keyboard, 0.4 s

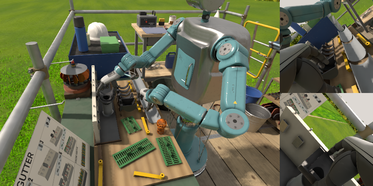R -170 531 756, -20 98 -5, -90 -20 -39, 57, tips 16 -2 125, 16 95 126, 6 45 63. L 42 552 702, -12 97 23, 45 26 -85, 63, tips 15 -7 125, 21 -86 125, 4 -86 125. Base. Camera 1456, 2 57 82, 100 -4 0

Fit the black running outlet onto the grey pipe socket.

R> f10 x15
